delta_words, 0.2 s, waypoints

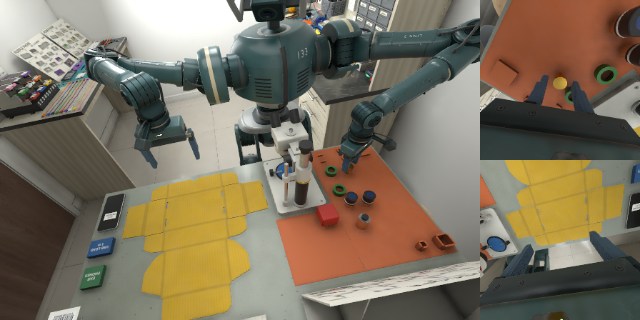R -239 421 423, 0 100 0, -99 0 -15, 110. L 296 623 514, 0 100 0, -78 0 -62, 45. Base. Camera 667, -10 73 68, 99 14 0

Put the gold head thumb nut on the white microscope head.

R right 0 L down 9 tipaway 0 B500500500
